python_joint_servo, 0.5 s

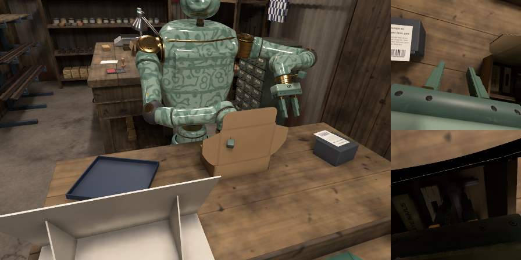R joints 59 11 -55 82 81 -122 95, 543 -63 16, 14 0 -99, -3 -100 0, 21. L joints 86 58 -78 129 81 -97 98, 513 229 179, 58 -2 -81, -4 -100 0, 44. Torso joints 287. Base. Camera 1201 -440 583, -82 31 -48, 35 94 2
right.servo_j([1.023, 0.193, -0.968, 1.431, 1.421, -2.133, 1.664])
right.gripper.move(0.021)
left.servo_j([1.500, 1.017, -1.360, 2.243, 1.422, -1.692, 1.709])
left.gripper.move(0.044)
torso.move(0.287)
base.move(0.000, 0.000, 0.000)

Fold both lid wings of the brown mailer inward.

right.servo_j([1.166, 0.283, -0.971, 1.610, 1.798, -2.387, 1.950])
right.gripper.move(0.050)
left.servo_j([1.486, 1.035, -1.298, 2.181, 1.484, -1.501, 1.286])
